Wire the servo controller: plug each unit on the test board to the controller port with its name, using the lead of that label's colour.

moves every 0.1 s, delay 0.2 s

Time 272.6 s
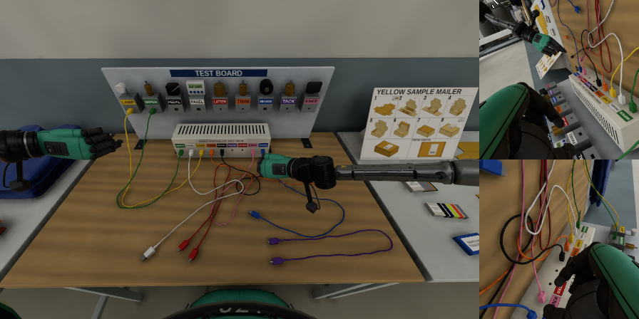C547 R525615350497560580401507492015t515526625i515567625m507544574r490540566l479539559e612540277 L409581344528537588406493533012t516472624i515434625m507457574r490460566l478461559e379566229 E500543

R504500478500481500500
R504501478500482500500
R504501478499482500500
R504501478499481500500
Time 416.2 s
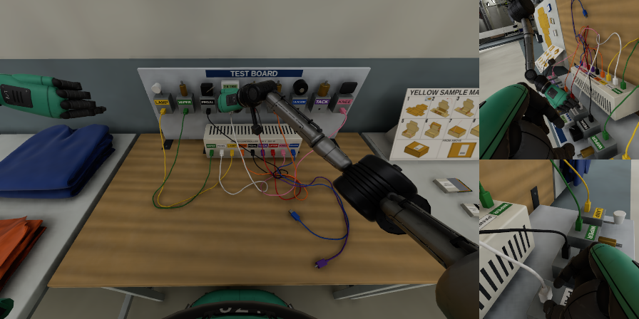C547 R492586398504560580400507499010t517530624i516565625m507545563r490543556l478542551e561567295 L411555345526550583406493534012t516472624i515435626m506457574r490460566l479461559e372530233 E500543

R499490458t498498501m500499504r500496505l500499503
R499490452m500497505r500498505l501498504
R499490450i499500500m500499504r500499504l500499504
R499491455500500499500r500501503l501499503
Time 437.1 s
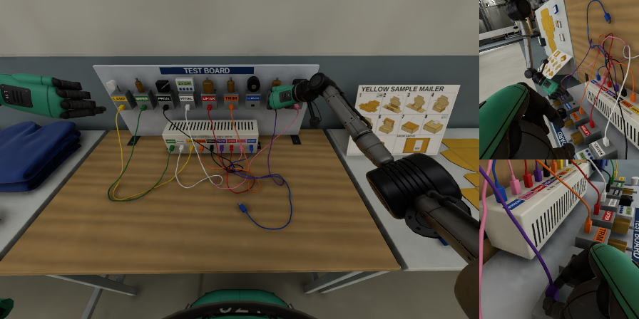C547 R537589410504561579401513495006t519533624i515564625m506545563r490543556l478542551e575564294 L411555345526550583406493534012t516472624i515435626m506457574r490460566l479461559e372530233 E500543

R500485475t498497501i500500501m500499505r500500503l500498504
R499488466500501502500t497497501m500499504r500498506l500499503e528511480
R499490458500502503500t497497501i499501500m500499507r500496505l501497504e532513474
R499491453500502503500r500498505l501498503e531514471
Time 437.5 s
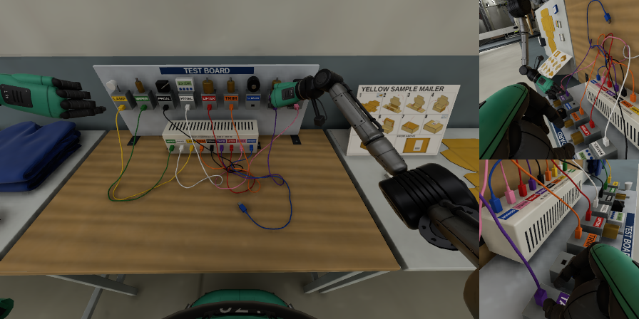C547 R537584403504561579401513495008t519531623i515564625m506544563r490543556l478542551e582568290 L411555345526550583406493534012t516472624i515435626m506457574r490460566l479461559e372530233 E500543

R499491451500502503500m500501504r500499504l501499503
R499492456500501503500m500501503r500501503
R499493464500501502500m500500502r500500502l500500501
R499496480m500500502l500500501
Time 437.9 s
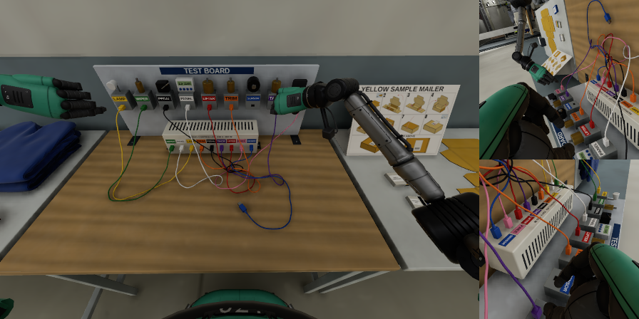C547 R536579382504560580400509499012t516528624i515566625m507543571r490540564l479538557e596573278 L411556345526550583406493534012t516472624i515435626m506457574r490460566l479461559e372530233 E500543

R500498494m500500502l500500501
R500500500
Rl500501501
R499501498t499498500i500502500
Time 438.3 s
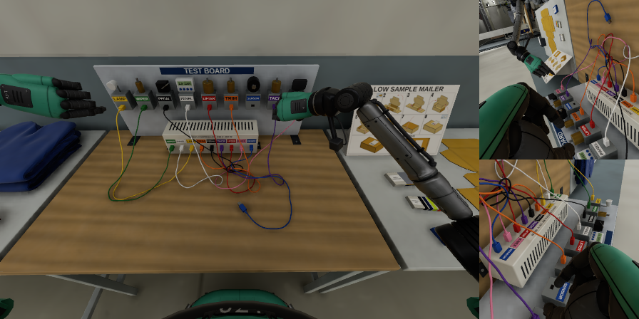C547 R536577373504560580400507499012t516528624i515566625m507543573r490540566l479538559e601574272 L411555345526550583406493534012t516472624i515435626m506457574r490460566l479461559e372530233 E500543

R495507489500497500500
R489515479500493500500
R484521471500491500500
R482524466500489500500
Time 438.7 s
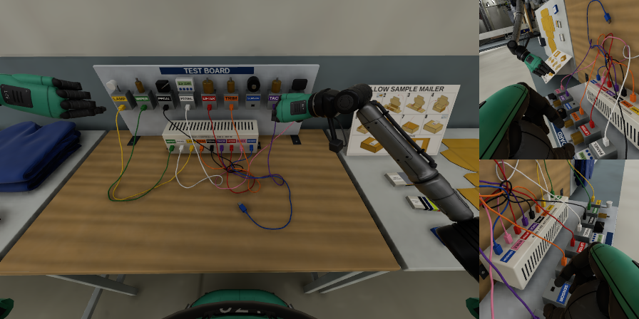C547 R535579371503560580400507498014t515526624i515567625m507543574r490540566l478539559e602575271 L411555345526550583406493534012t516472624i515435626m506457574r490460566l479461559e372530233 E500543

R481526463499488501500
R480527463499488501500
R479527463500488500500
R480527462500488500500
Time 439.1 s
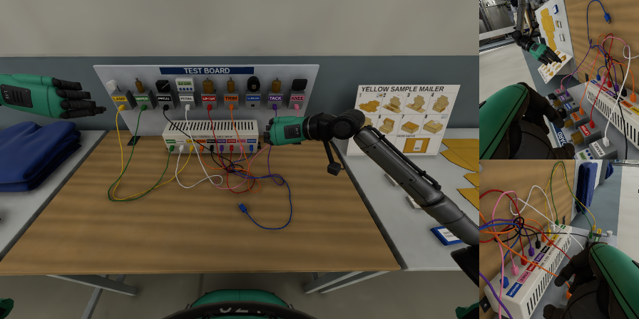C547 R527589357490560579402507482015t515526624i515568625m507544574r490540566l479539559e605578262 L411555345526550583406493534012t516472624i515435626m506457574r490460566l479461559e372530233 E500543

R480527462499488500500
R480527463499488500500
R479527463499488500500
R479526463500488500500
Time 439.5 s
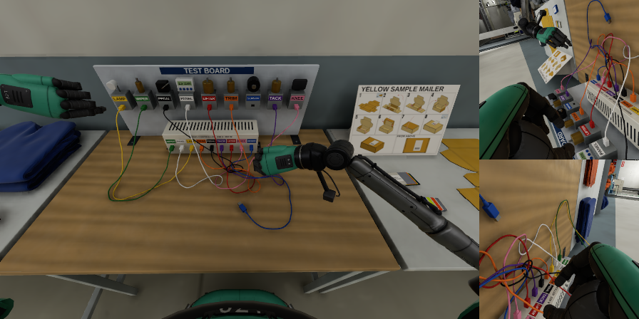C547 R518601340476561576407507465015t515526624i515568625m507544574r490540566l479539559e608580254 L411555345526550583406493534012t516472624i515435626m506457574r490460566l479461559e372530233 E500543

R481526465500488501500
R483527468499489501500
R488528478499493500500
R493528488500496500500
